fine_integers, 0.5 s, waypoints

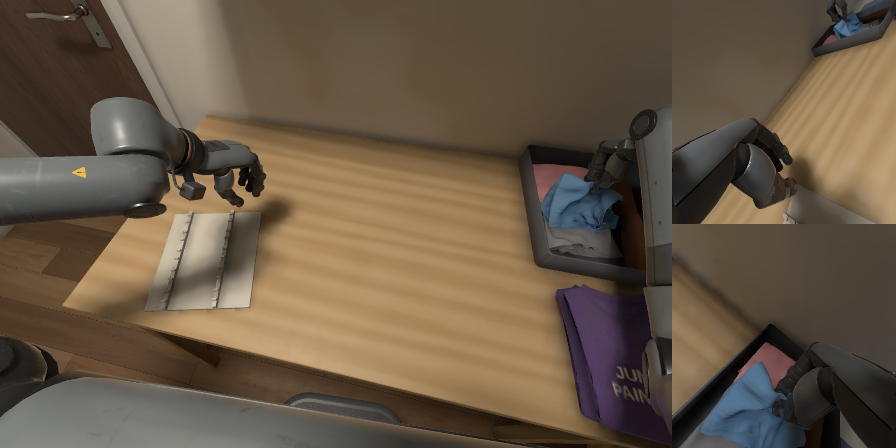R 634 -466 96, -11 -1 -99, 99 -6 -10, 1, tips 15 32 124, 24 48 124, 6 50 126, -13 48 121. L 465 226 146, 1 0 -100, -86 50 -1, 18, tips 17 -30 123, 25 -63 124, 6 -64 124, -14 -64 121. Base. Head 8 55. Camera 122 10 580, 57 8 -82, 14 -99 0
63445,-46621,9599,-22357,-21109,1302,96,1503,3171,12391,2357,4825,12420,560,5007,12578,-1265,4801,12108,46546,22626,14597,-15604,27162,-114,1769,1672,-2950,12324,2500,-6333,12438,560,-6406,12430,-1407,-6374,12110,0,0,0,1387,9609

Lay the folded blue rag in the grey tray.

64957,-46831,8349,-21803,-21349,1756,0,1910,5191,11764,2272,3893,12075,560,4188,12150,-1308,4777,12101,46542,22627,14601,-15603,27163,-117,1756,1688,-2908,12304,2498,-6367,12443,560,-6445,12414,-1438,-6415,12128,2,-1,0,1389,9608
